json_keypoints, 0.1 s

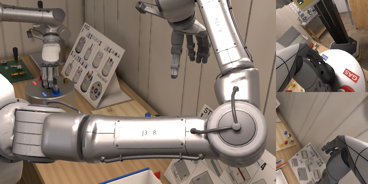R 499 -333 538, 0 0 -100, 100 0 0, 104, tips 9 -10 133, 25 112 135, 7 113 135, -11 113 131. L 632 326 228, 0 0 -100, 72 69 0, 53, tips 13 -15 134, 26 -84 136, 6 -84 135, -11 -47 60. Base. Camera -367 -786 980, 73 50 -48, 58 -82 3
{"right": {"points": [499.7, -332.9, 658.2, 437.6, -332.7, 538.4, 561.3, -332.7, 538.1], "thumb": [8.8, -10.0, 133.1], "index": [24.9, 112.2, 134.9], "middle": [6.5, 112.7, 135.3], "ring": [-11.4, 113.1, 131.3]}, "left": {"points": [632.4, 326.4, 347.6, 658.5, 351.4, 227.5, 605.6, 300.5, 227.8], "thumb": [12.7, -14.9, 134.2], "index": [25.6, -84.4, 135.5], "middle": [6.4, -84.4, 135.4], "ring": [-11.0, -47.0, 60.4]}, "base": [0.0, 0.0, 0.000]}

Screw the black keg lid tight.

{"right": {"points": [499.2, -332.7, 658.4, 437.2, -332.5, 538.6, 560.9, -332.4, 538.3]}, "left": {"points": [632.0, 326.5, 347.4, 655.5, 355.8, 227.5, 608.4, 298.3, 227.3], "thumb": [12.8, -14.5, 134.0], "index": [25.4, -85.1, 135.4], "middle": [5.9, -84.6, 135.2], "ring": [-11.0, -46.3, 60.3]}}
